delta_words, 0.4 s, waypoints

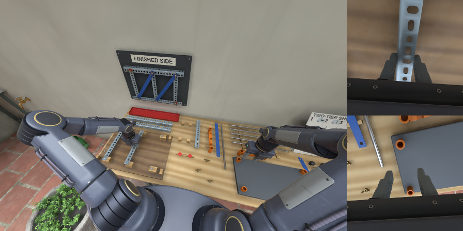R 427 633 270, 0 100 0, 96 0 -30, 44. L -271 735 399, 0 100 0, 98 0 -20, 30. Base. Camera 1593, 0 73 68, 100 0 0

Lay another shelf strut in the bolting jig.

R right 0 ccw 1 L down 10 tipaway 0 close 29 B500500500
